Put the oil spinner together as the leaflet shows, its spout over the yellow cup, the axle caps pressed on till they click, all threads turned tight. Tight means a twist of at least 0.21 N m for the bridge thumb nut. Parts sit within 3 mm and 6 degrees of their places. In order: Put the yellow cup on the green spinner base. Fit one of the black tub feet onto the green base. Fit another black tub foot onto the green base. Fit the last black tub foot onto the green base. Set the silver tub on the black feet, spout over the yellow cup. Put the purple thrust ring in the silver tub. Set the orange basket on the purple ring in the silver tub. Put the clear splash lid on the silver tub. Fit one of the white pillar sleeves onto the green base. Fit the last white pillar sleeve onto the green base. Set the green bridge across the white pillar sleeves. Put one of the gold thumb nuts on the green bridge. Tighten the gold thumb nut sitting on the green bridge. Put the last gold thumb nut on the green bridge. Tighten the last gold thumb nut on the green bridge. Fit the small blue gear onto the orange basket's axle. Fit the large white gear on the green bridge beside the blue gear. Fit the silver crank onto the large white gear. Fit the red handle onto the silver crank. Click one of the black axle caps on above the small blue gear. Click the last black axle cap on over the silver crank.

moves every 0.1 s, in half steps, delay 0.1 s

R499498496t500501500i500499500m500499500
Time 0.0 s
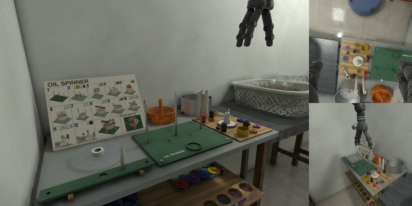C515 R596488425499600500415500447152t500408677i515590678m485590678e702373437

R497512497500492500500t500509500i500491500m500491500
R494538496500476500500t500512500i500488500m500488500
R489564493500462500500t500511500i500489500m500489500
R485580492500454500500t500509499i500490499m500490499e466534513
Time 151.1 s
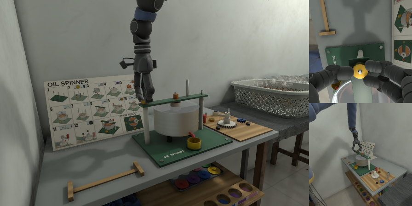C515 R486540410499600500471500596018t500477658i515517660m485517660e573380414

R499500498500552500500t500509497i500492497m500493497
R499500498500578500500
R499500498500598500500
R499500498500608500500
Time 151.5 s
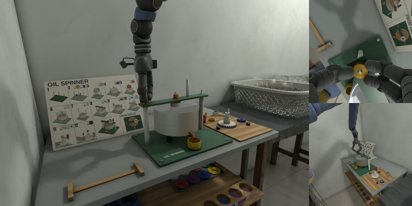C515 R486540410499600500515501599017t500477658i515517660m485517660e575384421

R499502498500610500500
R499502498499610498500e507550535
R499502498499608498500
R499502498499608498500
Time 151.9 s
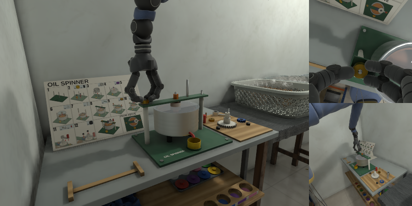C515 R486540410499600499581501558017t500477658i515517660m485517660e579393430

R499502498500610500500
R499502498500608500500e504548526
R499502498499606498500
R499502498499606498500
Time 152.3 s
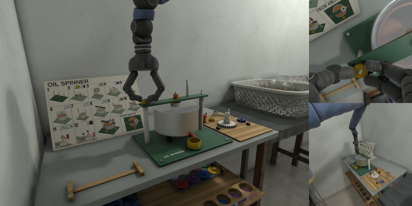C515 R486540410499600500599501484017t500477658i515517661m485517660e581402436

R499502498500606500500
R500502500500604500500e504548520
R500502500500604500500
R499502498499604498500
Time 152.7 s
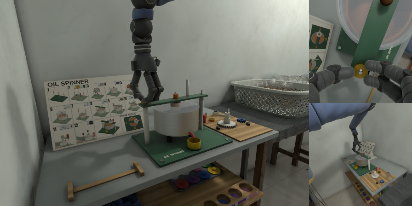C515 R486540410499600500553500415017t500478658i515517661m485517660e583413442

R500502500499604498500e502542514
R501502497500606500500
R501502497502606499500
R501502497500604500500
